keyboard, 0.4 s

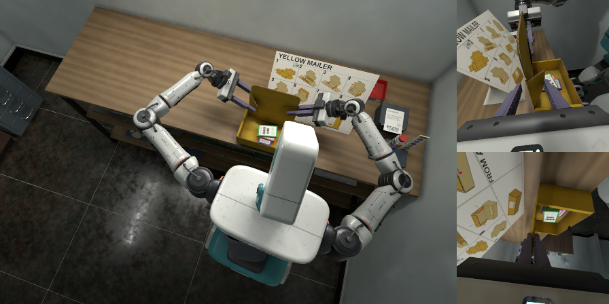R 223 1079 562, -78 57 25, -30 0 -95, 7. L 71 1078 609, 78 58 -24, -30 0 -95, 60. Base. Camera 2035, -4 94 33, 100 4 0

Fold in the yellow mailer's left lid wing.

R> x7 L> x40
